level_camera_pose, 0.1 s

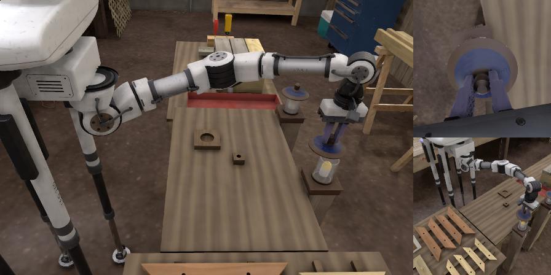R 390 517 656, -1 100 0, -100 -1 -2, 21. Base. Camera 720, 3 63 78, 100 -5 0
R598629414499600500400499498021 B500500500

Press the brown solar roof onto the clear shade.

R602633412500600500400500498000
